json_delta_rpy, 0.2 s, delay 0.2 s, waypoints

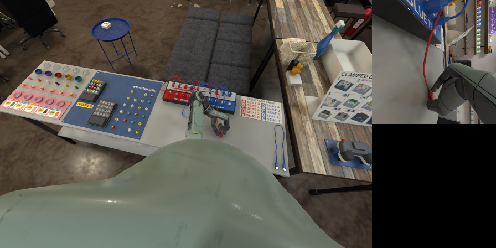R 512 -108 17, -64 -31 -71, 40 -92 5, 11, tips 18 35 149, 21 77 150, 8 53 90, -13 49 80. Base. Camera 92 15 847, 45 10 -88, 23 -97 0

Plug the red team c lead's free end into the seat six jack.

{"arm": {"position": {"x": -0.4, "y": -0.2, "z": -0.7}, "rotation": {"roll": 0.4, "pitch": -0.4, "yaw": 0.0}, "grip": 0.02, "thumb": {"thumb_x": 1.0, "thumb_y": 6.2, "thumb_z": 0.1}, "index": {"index_x": 1.0, "index_y": -6.5, "index_z": 0.1}, "middle": {"middle_x": 0.0, "middle_y": 0.0, "middle_z": 0.1}, "ring": {"ring_x": 0.0, "ring_y": 0.0, "ring_z": 0.1}}}
